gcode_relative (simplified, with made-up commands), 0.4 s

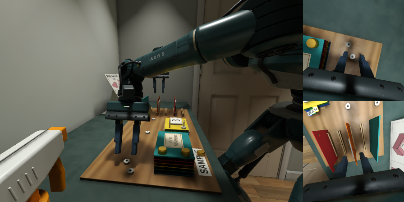R 398 -389 779, 0 0 -100, 95 -31 0, 34. L 587 58 693, 12 36 -93, 95 -31 0, 32. Base. Camera 578 390 887, -17 -96 -21, -98 17 0

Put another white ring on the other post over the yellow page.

T2 G91 G1 X-0.2 Y-0.2 Z-21.0
